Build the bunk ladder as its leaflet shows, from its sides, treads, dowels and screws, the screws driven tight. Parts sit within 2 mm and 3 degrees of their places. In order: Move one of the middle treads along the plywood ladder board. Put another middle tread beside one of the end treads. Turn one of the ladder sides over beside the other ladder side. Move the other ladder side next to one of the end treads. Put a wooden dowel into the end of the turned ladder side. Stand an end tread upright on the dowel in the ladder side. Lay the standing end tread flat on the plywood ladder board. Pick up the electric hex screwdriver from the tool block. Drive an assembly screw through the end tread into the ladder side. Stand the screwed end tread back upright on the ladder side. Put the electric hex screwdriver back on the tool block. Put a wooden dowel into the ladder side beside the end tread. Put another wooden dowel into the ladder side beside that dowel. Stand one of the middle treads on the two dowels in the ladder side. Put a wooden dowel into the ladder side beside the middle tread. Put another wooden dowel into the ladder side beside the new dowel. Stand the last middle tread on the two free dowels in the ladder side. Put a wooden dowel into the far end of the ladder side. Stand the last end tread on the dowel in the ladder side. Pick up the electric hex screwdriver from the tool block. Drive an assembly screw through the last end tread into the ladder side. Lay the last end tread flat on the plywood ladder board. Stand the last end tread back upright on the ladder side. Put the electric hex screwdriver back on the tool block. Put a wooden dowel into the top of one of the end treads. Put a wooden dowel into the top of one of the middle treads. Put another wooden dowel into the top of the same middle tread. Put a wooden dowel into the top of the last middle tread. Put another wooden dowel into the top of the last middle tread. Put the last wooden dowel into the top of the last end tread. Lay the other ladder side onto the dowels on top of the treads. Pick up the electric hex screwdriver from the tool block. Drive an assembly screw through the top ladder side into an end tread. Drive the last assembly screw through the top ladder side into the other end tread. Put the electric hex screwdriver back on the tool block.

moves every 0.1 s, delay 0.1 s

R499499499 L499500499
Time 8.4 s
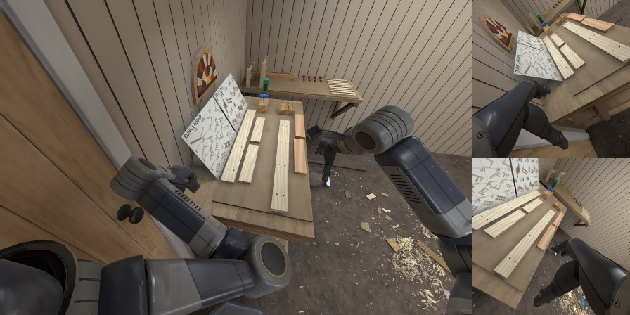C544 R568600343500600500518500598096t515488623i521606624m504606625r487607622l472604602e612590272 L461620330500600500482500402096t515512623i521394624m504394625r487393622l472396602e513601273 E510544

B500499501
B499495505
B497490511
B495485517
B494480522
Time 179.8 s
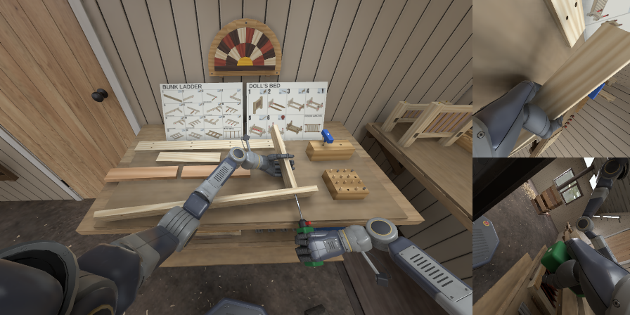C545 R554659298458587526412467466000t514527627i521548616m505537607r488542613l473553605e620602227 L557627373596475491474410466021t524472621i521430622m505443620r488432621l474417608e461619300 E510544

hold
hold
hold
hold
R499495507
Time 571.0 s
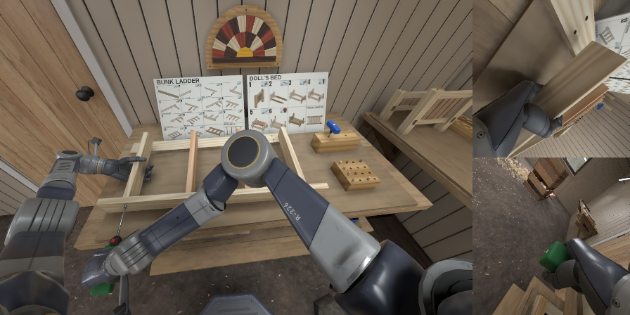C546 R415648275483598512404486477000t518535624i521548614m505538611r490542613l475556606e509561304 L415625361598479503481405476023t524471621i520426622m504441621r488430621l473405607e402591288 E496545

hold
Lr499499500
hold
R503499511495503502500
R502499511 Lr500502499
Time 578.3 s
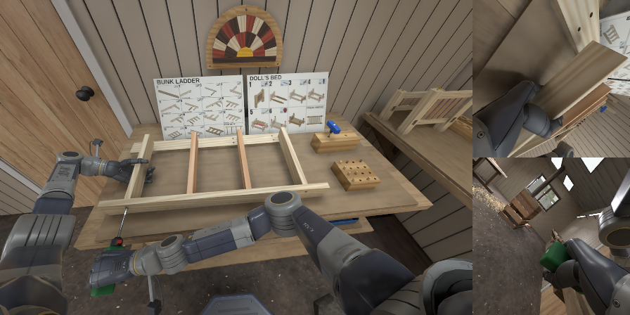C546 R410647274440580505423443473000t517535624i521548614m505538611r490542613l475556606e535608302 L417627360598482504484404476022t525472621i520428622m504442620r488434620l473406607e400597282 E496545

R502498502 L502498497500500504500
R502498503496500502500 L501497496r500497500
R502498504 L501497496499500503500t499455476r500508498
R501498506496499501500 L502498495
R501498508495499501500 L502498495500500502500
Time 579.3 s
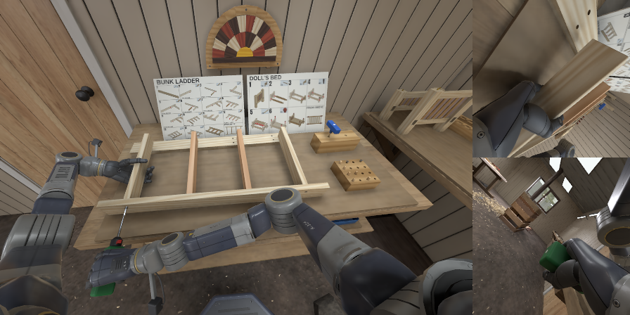C546 R411646273439579501423442473000t518535624i521548614m505538611r490542612l475556606e534606303 L417625359598480502481405475022t526471621i520428622m504442620r488429622l473408608e400597282 E496545

Lr500501499l500506502
hold
L501500494
R500500512 Lr500503499l500505501
R500500513 Lr500504499l500504501
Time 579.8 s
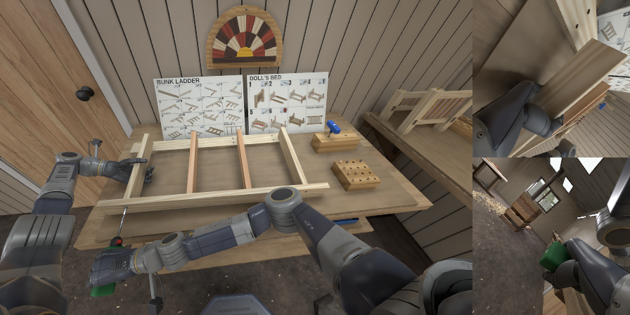C546 R411646273439579501424441473000t518535624i521548614m505538611r490542612l475556606e535606303 L417626359598480502481405475022t527471621i520428622m504442620r488430621l473409608e400597282 E496545

Lr500503500l500504501
Lr500499501l499504501
R500499513 Lr500495501
hold
hold
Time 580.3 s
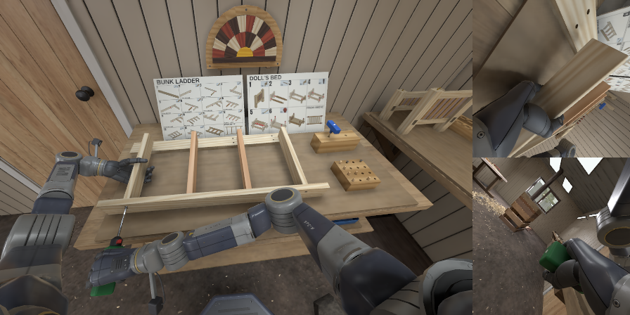C546 R410646273439579501424441473000t518535624i521548614m505538611r490542612l475556606e534606303 L417625359598480502481405475022t527471621i521428622m504442620r488429621l473413609e400597282 E496545

Lr500506499l500503501
Lr500508498
R500499514
Lr500495501
hold
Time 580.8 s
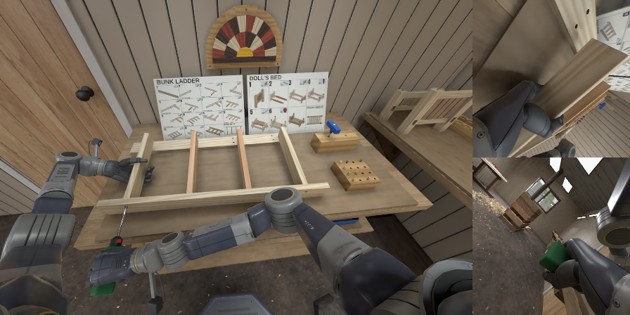C546 R410646273439579501424441473000t518535624i521548614m505538611r490542612l475556606e534606303 L417625359598480502481405475022t527471621i521428622m504442620r488432621l473412609e400597283 E496545

hold
Lr500503499
Lr500507498
hold
Lr500498501
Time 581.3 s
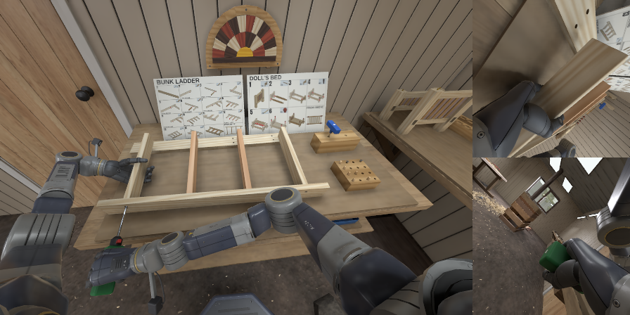C546 R410646273439579501424441473000t518535624i521548614m505538611r490542612l475556606e534606303 L417625359598480502481405475022t527471621i521428622m504442620r488434620l473412609e400597283 E496545

Lr500494502
hold
hold
Lr500503499
Lr500505499
hold
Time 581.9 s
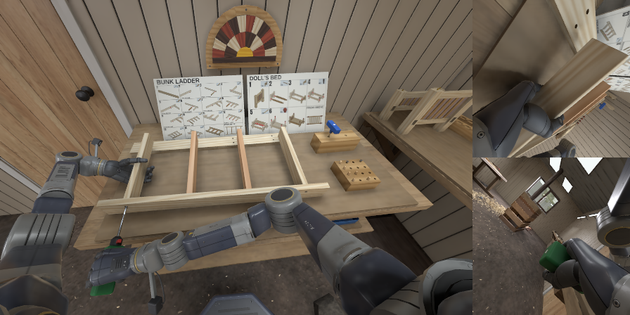C546 R410646273439579501424441473000t518535624i521548614m505538611r490541612l475556606e534606303 L417625359598480502481405475022t527471621i521428622m504442620r488430621l473412609e400597283 E496545

Lr500498500
hold
hold
Lr500502500
Lr500506499
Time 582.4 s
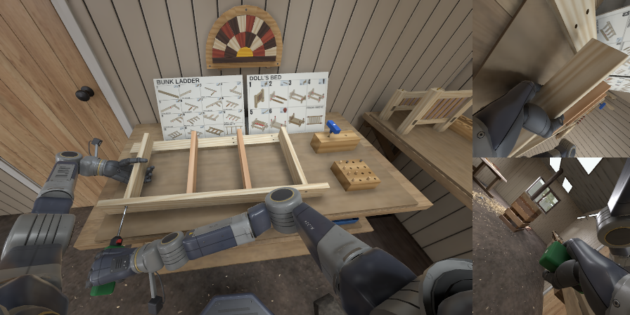C546 R410646273439579501424441473000t518535624i521548614m505538611r490541612l475556606e534606303 L417625359598480502481405475022t527471621i521428622m504442620r488430621l473412609e400597283 E496545

hold
Lr500496501
hold
hold
R500500513495499500500 Lr500501500
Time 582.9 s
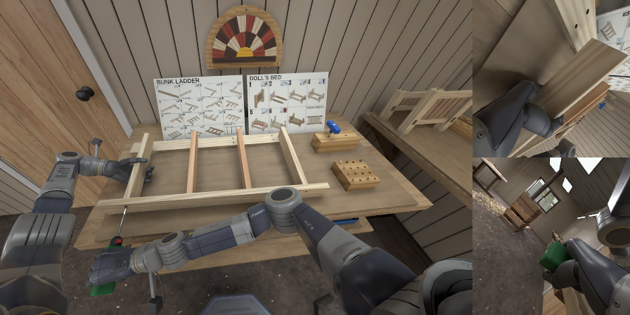C546 R410646273439579501424441473000t518535624i521548614m505538611r490541612l475556606e534606303 L417625359598480502481405475022t527471621i521428622m504442620r488429622l473412609e400597283 E496545

R501501514495500499500 Lr500505499
R501501514495500498500
R501500514495500497500 Lr500498500
R501500514496500497500
R501501514496500497500
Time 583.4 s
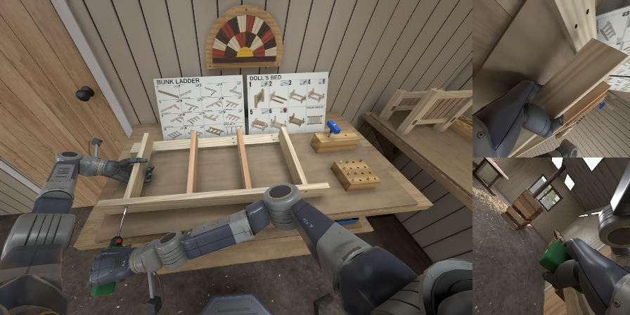C546 R411647274443582502421445473000t518535624i521548614m505538611r490541612l475556606e532602305 L417625359598480502481405474022t527471621i521428622m504442620r488431621l473412609e400597283 E496545

Lr500502499
Lr500506499
hold
L501501494r500500501
R500499515 Lr500495501
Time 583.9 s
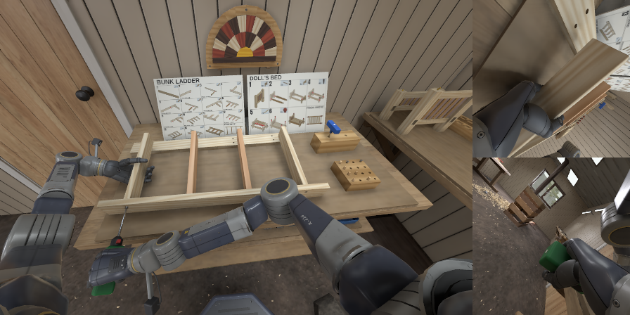C546 R411647274445584503419448473000t518534624i521548614m505538611r490541612l475556606e531599306 L417625359598480501481405474022t527471621i521428622m504442620r488434621l473412609e400597282 E496545

hold
hold
Lr500503499
R500499514 Lr500506498
hold
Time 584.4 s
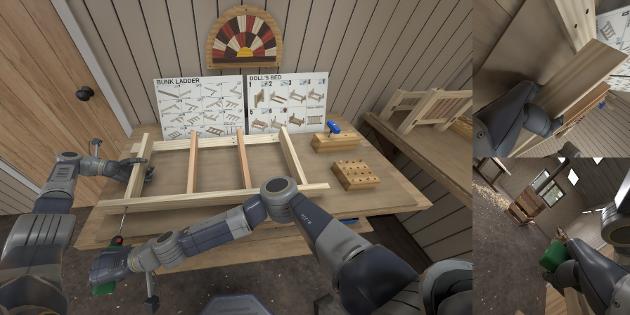C546 R411647274446584503419448473000t518535624i521548614m505538611r490541612l475556606e531598307 L417625359598480502481405474022t527471621i521428622m504442620r488430621l473412609e400597283 E496545

Lr500499500
R500498513 Lr500495502
R500498514
Lr500501500
hold
